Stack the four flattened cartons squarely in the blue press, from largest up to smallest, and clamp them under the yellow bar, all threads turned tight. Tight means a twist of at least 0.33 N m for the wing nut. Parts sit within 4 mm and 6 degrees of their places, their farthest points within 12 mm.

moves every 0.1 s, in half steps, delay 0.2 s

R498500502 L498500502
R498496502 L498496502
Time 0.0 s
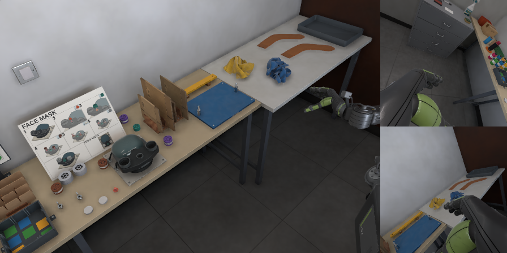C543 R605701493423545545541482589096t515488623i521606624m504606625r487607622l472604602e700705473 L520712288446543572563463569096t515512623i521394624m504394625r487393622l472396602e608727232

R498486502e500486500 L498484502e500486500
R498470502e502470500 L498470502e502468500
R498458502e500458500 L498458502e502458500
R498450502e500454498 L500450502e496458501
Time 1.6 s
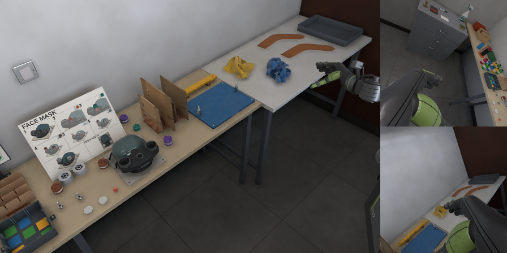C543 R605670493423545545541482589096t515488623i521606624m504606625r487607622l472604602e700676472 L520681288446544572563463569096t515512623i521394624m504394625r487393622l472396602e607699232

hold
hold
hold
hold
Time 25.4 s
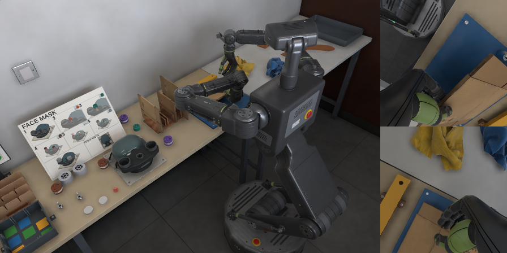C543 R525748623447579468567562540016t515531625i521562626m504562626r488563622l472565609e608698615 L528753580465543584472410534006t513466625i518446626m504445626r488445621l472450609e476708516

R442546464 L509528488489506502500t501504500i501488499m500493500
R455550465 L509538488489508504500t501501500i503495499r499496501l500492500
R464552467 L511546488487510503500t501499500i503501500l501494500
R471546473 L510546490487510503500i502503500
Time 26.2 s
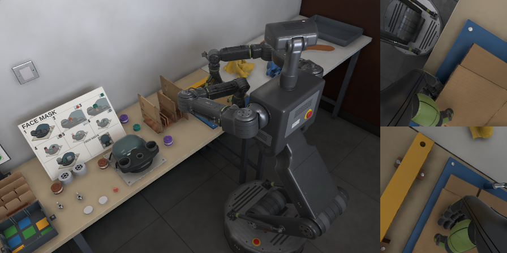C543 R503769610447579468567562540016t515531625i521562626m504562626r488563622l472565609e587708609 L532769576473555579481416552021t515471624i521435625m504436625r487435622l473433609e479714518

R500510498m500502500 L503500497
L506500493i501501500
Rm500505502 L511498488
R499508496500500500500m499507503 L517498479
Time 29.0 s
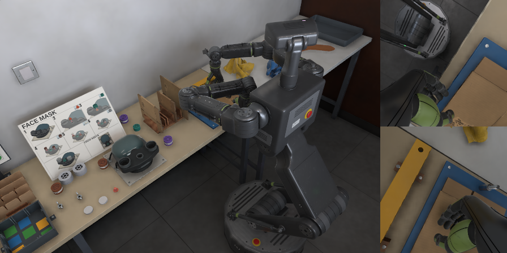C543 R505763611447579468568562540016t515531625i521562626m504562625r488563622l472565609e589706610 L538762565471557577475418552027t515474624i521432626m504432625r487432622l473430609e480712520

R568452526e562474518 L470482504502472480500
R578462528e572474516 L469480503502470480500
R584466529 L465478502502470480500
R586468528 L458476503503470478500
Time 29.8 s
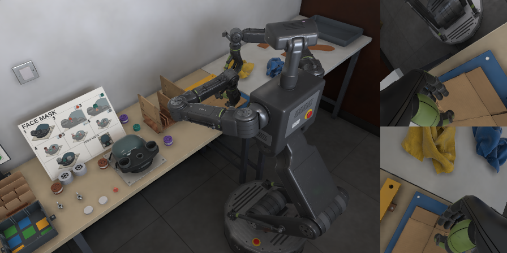C543 R535745623447579469567562541016t515531625i521562626m504562625r488563622l472565609e619697616 L522754567460566563433431529028t515475624i521432626m504432625r487431622l473429609e469714504

R544484514 L428458510502472480500
R527490508 L428460510503470478500
R512494501 L433464507503470478500
R504496499 L435466506502470480500
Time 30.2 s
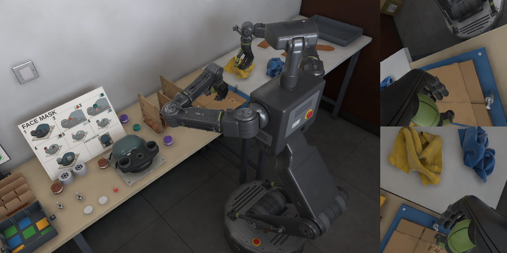C543 R549741628447579469567562541016t515531625i521562626m504562625r488563622l472565609e631696615 L509747569458571556420442514028t515475624i521432626m504432625r487431622l473429609e463712493

L441466507502472480500
L445468508502472480500e493490478
L447470507502470480500e493490478
L445470506501470478500
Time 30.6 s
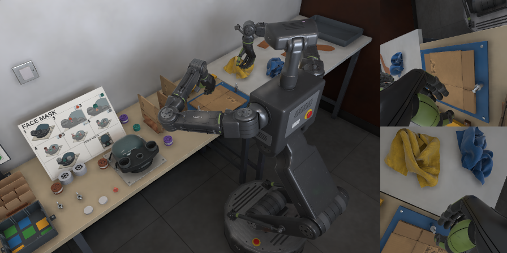C543 R551740629447579468568562541016t515531625i521562626m504562625r488563622l472565609e632696615 L493738571459578547410458491028t515475624i521432626m504432625r487431622l473429609e461711486

L445470506501470478500
L443470506502470480500
L443470506502470480500
L445470506502470480500
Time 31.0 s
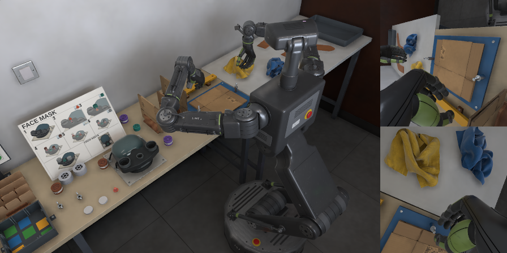C543 R551740629447579468568561541016t515531625i521562626m504562625r488563622l472565609e632696615 L483733572462584540408471473028t515475624i521432626m504432625r487431622l473429609e460710483

L447470507502472480500
L445470506502472480500
L452474505502474482500
L460478503502478484500
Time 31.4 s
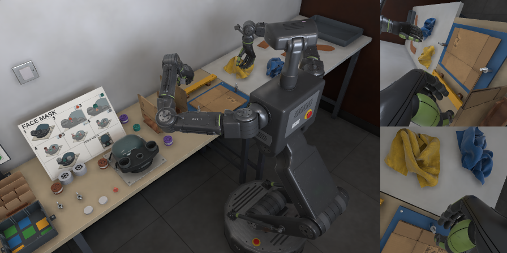C543 R551740629447579468568561541016t515531625i521562626m504562625r488563622l472565609e632696615 L469726574469589532414488450028t515475624i521432626m504432625r487431622l473429609e459708481

L471482502501484488500
L482488500501490494500
L492494500500494498500
hold
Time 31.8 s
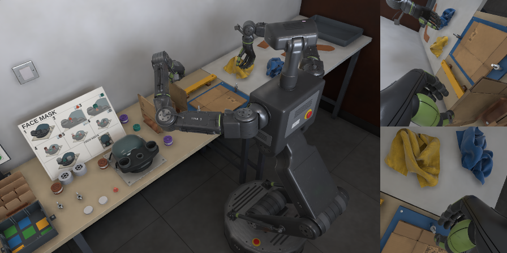C543 R551740629447579468568561541016t515531625i521562626m504562625r488563622l472565609e632696615 L460722575475593529423499436028t515475624i521432626m504432625r487431622l473429609e459707482

hold
hold
L500510502t500497500i500502500m500501500r500503500l500503500
L495522505t501492498i500505499m500503499r500506500l500506500
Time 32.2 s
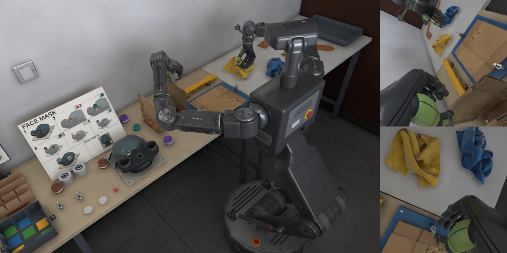C543 R551740629447579468568561541016t515531625i521562626m504562625r488563622l472565609e632696615 L459721575476593528425500434028t515475624i521432626m504432625r487431622l473429609e459707482

L490536510t500495500i500505500m500505500l500505500
L487544511t500501500i500501500m500501500l500503500
L489540512t500495499i500503499m500501499
L492528506t500498501i500505500m500505500r500505500l500505500e502506502
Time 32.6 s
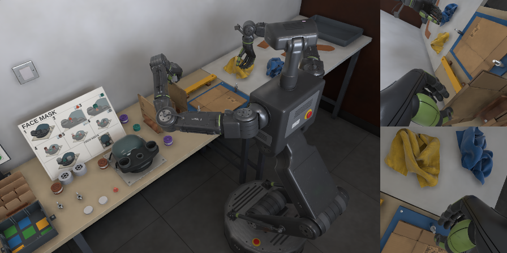C543 R551740629447579468568561541016t515531625i521562626m504562625r488563622l472565609e632696615 L457727577476593528425500434018t515469624i521437625m504435625r487436622l472435609e460709483

L497516503t500498501i500504501m500504501r500506500l500505500
L498508502t500498501i500503501m500504501r500506500l500506500
L500504500t500495500i500506500m500505500r500506500l500506500
Lt500495500i500507500m500506500r500506500l500506500
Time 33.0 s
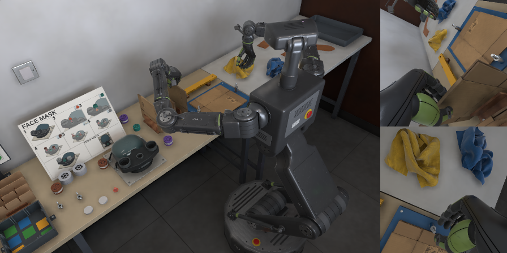C543 R551740629447579468568561541016t515531625i521562626m504562625r488563622l472565609e632696615 L455733579475593528425500434013t515468624i521440626m504439625r487441622l472439609e460711483

L500500498i500507500m500506500r500503499l500505500
Lt500500499i500501499m500506499r501500499
Lt500493498i500505498m500501499r501502499l500504500
Lt501484495i500508497m500501498
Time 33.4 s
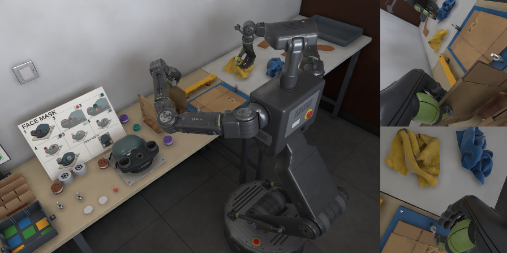C543 R551740629447579468568561541016t515531625i521562626m504562625r488563622l472565609e632696615 L455734579475593528425500434006t515466625i521445627m504445626r487446622l472446610e460712483

Lt502477492i499512496m500503498r500502499
Lt502477492i499513495m500505498r500503499
L500498498
L500490498
L503478497r501504498
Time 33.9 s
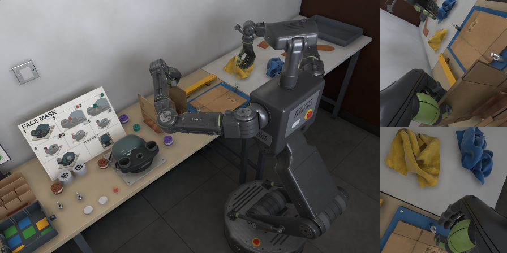C543 R551740629447579468568561541016t515531625i521562626m504562625r488563622l472565609e632696615 L455734579475593528425500434004t515464625i521446626m504445625r488446622l472450610e460712483

L505458495
L508444492
L510434490502502502500
L514432491501504504500
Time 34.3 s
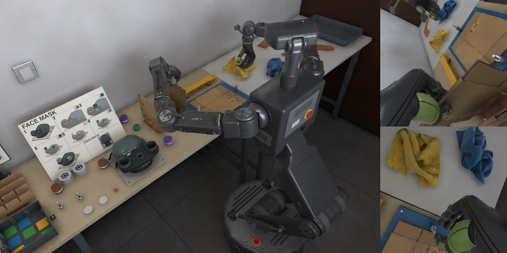C543 R551740629447579468568561541016t515531625i521562626m504562625r488563622l472565609e632696615 L456730579476593528425500434003t515464625i522446626m504446625r488446622l472450610e460710484

L522442493501510506500
L530460496500514510500
L537480498498520516500
L543494500498526520500
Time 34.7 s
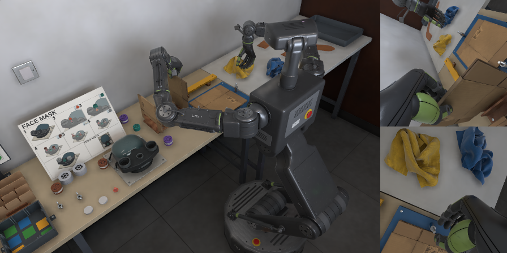C543 R551740629447579469568561541016t515531625i521562626m504562625r488563622l472565609e632696615 L459717578474592530422498437003t515464625i522446626m504446625r488446621l472450610e460704485

L547498500499528522500
L547500500499528522500
L547502500499528522500
L547502500499528520500e505492513
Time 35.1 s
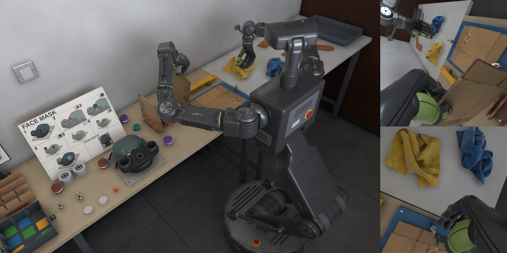C543 R551740629447579468568561541016t515531625i521562626m504562625r488563622l472565609e632696615 L466714578468589533414488450003t515464625i522446626m504446625r488446621l472450610e461702488

Re498496500 L545502500499530520500e504488511
L543502500499530522500t502479492i498514494r500503499
L543502501499528522500
L539504501499528522500
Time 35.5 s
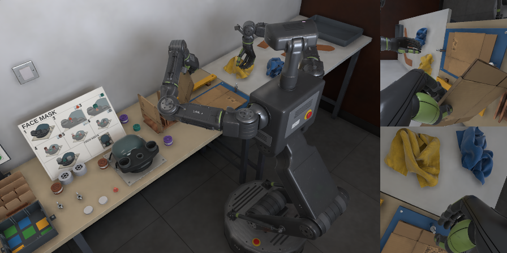C543 R551740629447579468568561541016t515531625i521562626m504562625r488563622l472565609e632696615 L476715579461583540409472469003t515464625i522446626m504446625r488446621l472450610e462700491

L533504499501528523500
L530506496501528521500
L526506496501528521500
L521508497501528521500
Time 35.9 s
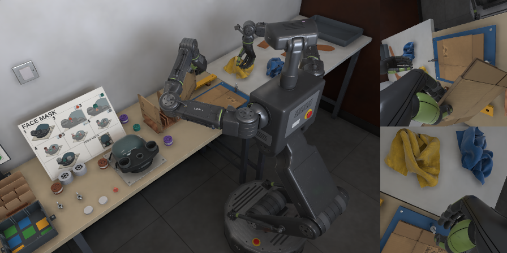C543 R551740629447579468568561541016t515531625i521562626m504562625r488563622l472565609e632696615 L486716580457575550411454492003t516464625i521446626m504446625r488447621l472450610e463698495

L521508497503530523500
L521508499503528523500
L523510497501528521500
L527514498501528521500
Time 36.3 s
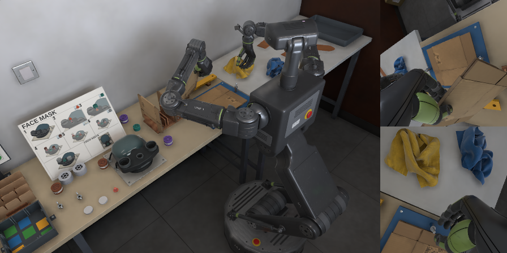C543 R551740629447579468568561541016t515531625i521562626m504562625r488563622l472565609e632696615 L491718581457567561421440509003t516464625i521446626m504446625r488447621l472450610e464698496

L537524498501530523500
L548532498501530523500
L562544500501528521500
L569552501501528521500
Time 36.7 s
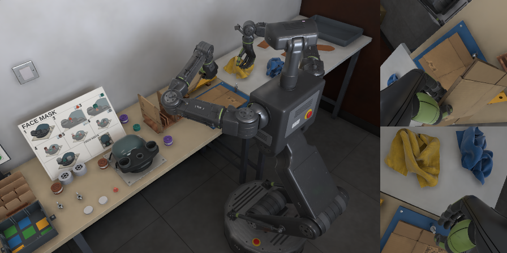C543 R551740629447579468568561541016t515531625i521562626m504562625r488563622l472565609e632696615 L497721581460559570436427524003t516464625i521446626m504446625r488447621l472450610e465699499

L577558503501530521500
L577558503501528521500
L567550501502526519500
L557542501503522515500
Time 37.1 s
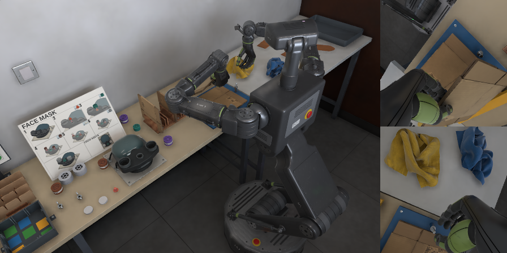C543 R551740629447579468568561541016t515531625i521562626m504562625r488563622l472565609e632696615 L512732583468552579455418536003t516464625i521446626m504446625r488447621l472450610e469702506

R499496496 L543530500502516511500
L527518498501510506500
L513508497499506504500t500479492i498515494m501503498
hold
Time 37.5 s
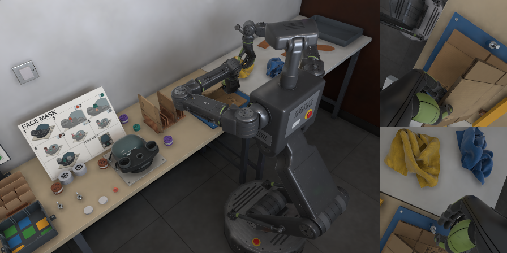C543 R551740629447579468568561541016t515531625i521562626m504562625r488563622l472565609e632696615 L525742584475548584472413541003t516464625i521446626m504446625r488447621l472450610e474705513

hold
hold
hold
hold
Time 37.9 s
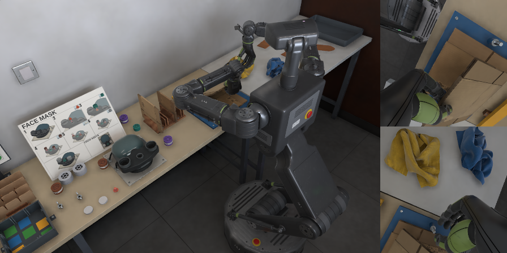C543 R551740629447579468568561541016t515531625i521562626m504562625r488563622l472565609e632696615 L527743584476548584474413542003t515464625i519445626m504446625r488448621l472450610e475705515

L498496498
hold
L498498498
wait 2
L501508496502498502500
R499498496 L501518494503498505500
R487502493 L502530492507496506500
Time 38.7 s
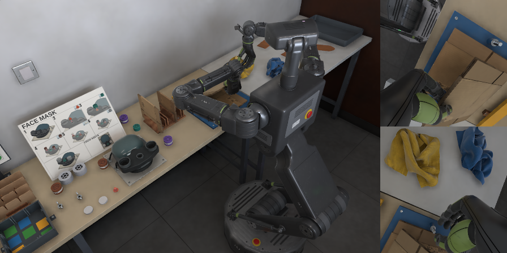C543 R551740629447579468568561541016t515531625i521562626m504562625r488563622l472565609e632696615 L527743584476548584474413542003t515464625i519445626m504446625r488448621l472450610e475705514

R471506485 L502538492506496508500
R446514475 L501536494505496507500
R425520469 L501526494503498507500t501484495i501512496m500502500
R416524465 L501514494t500494499i501504499m500501500r500501500
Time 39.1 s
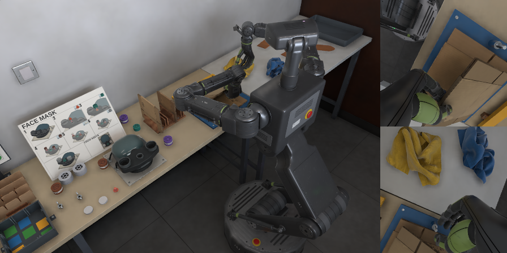C543 R548741628447579468568562541016t515531625i521562626m504562625r488563622l472565609e630696615 L527750583472544585477411538003t515464625i519445626m504446625r488448621l472450610e476709515

R412526464 L503506495t500501500i499499500m500499500r500499500l500499500
R412528462e415506493 L503504495496500499500t500503500i499497500m500497500r500497500l500496500
R415530460e421504488 L506506493494502501500t500505499i499495499m500495499r500495500l499495500
R426534463 L506512493494502501500t500508499i500486500m500491500r500491500l500486500
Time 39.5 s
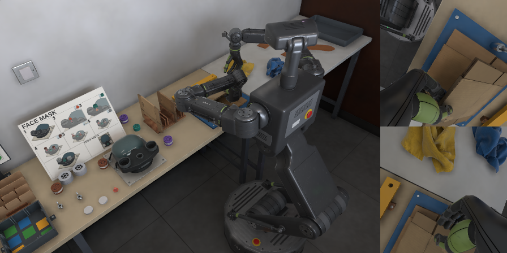C543 R533746622447579468568561541016t515531625i521562626m504562625r488563622l472565609e613698616 L527754583470542585479410537005t515465625i520444627m504445625r488448621l472450610e477711516

R439542464 L506518491492502500500t500504499i501493499m500493500r500491500
R451550464 L509528490490502500500t500501500i502497499
R460552466 L511538488487504501500i502502499r500497500l501496500
R471548473 L509540490487504501500
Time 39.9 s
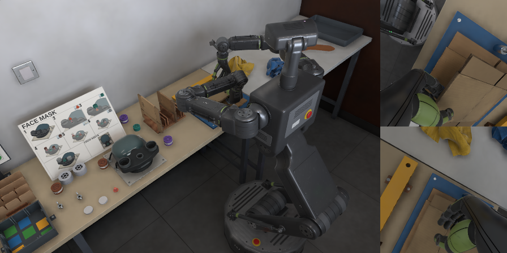C543 R515754614447579468568561540016t515531625i521562626m504562625r488563622l472565609e598701613 L528756582470546584480411542020t515471624i519435626m504438625r488440621l471439610e478712517

R480540479 L506536491490504500500
R489530487 L505526495492502500500i500501500
R495520493 L503518497494502501500
R500512498
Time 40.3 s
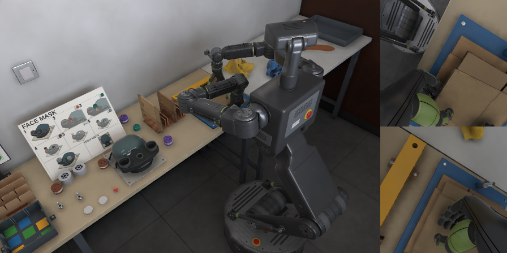C543 R507766607447579468568562540016t515531625i521562626m504562625r488563622l472565609e591706610 L530766580473554580482416551021t515471624i521435625m504436625r488435621l473433610e479715518

R502508498 L501500496
L504496493
R501506496m500504502 L509498488
Rm500505502 L517496479i500502500
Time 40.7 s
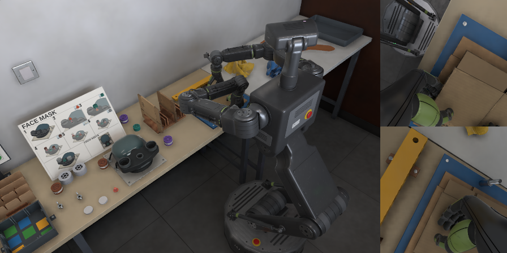C543 R506769607447579468568562541014t515531625i521562626m504559624r488563622l472565609e590708610 L531769579473556578482417553021t515471624i521435625m504436625r488435621l473433610e480716519

R501508496m500506502 L523494470t500502500i500499500m500498500r500498500l500498500
Rm500507502 L526492467
Rm500508503 L526486469t500503500i500500499m500498500r500497500l500497500
R499496496 L520478474r500499500
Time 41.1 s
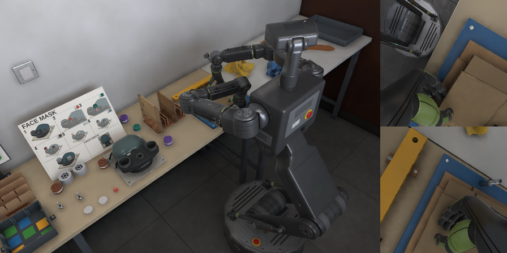C543 R507769607447579468568561541014t515531625i521562626m504558624r488563622l472565609e590708610 L534768575473556578482417553022t515471624i521433626m504435625r488435621l473433610e481717519

R501488496 L513470478i500499500
R500478498 L507466485
R500472500m500501500 L505468489
R500480498m500497499 L502480492
